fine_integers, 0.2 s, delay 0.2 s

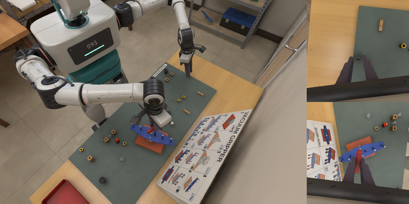R 558 -8 184, 0 0 -100, -100 6 0, 15. L 392 419 49, 19 9 -98, 42 -91 0, 30. Base. Camera 774 -196 863, -39 33 -86, 67 74 -2
55756,-785,18353,-21496,22857,-44,1487,39226,41884,4942,-30072,-6648,-3217,2974,0,0,0

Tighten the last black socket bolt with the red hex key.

55785,-806,18862,-22713,21676,-53,0,39267,41880,4925,-30072,-6647,-3211,2974,-1,-2,-3
